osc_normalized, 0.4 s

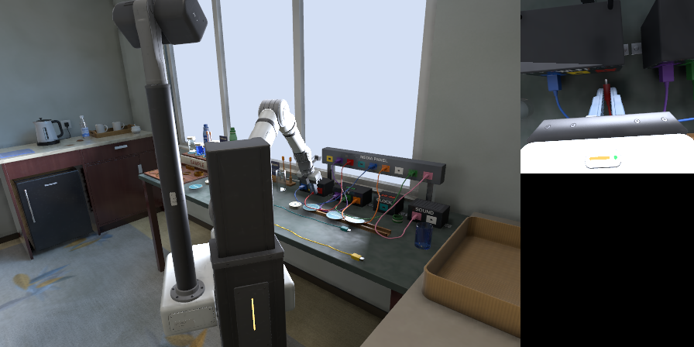R 585 -464 41, 20 -32 -93, -85 -53 0, 12. Base. Camera -815 88 615, 93 -19 -30, -22 -97 -6

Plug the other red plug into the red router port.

[0.050, -0.083, 0.001, 0.000, 0.000, 0.000, 1.00, 0.000, 0.000, 0.000]
